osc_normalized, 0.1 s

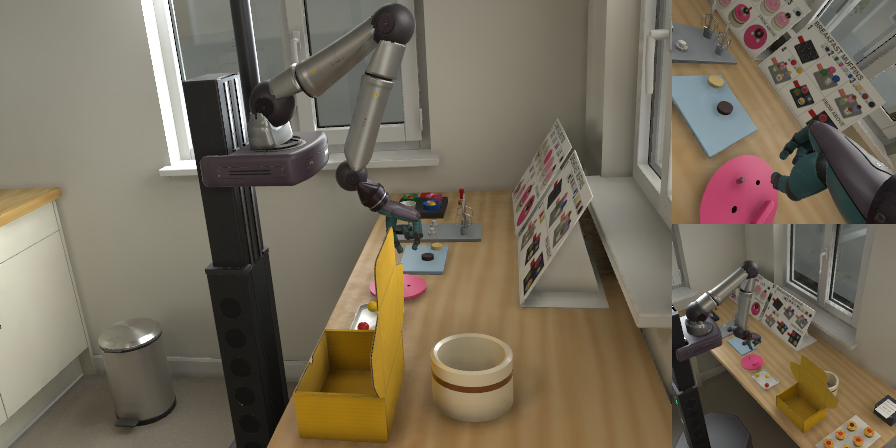R 373 -2 113, 7 -4 -100, 90 43 5, 11, tips 15 29 125, 15 65 125, 7 43 74, -10 40 66, -22 39 59. Base. Camera 692 -1524 719, -30 90 -32, 96 28 -10

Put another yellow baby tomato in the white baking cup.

[-0.018, -0.149, -0.025, 0.010, 0.012, -0.050, 0.77, 0.000, 0.000, 0.000, 0.000, 0.000, 0.000, 0.000, 0.000, 0.000, 0.000, 0.000, 0.000, 0.000, 0.000, 0.000, 0.000, 0.000, 0.000]
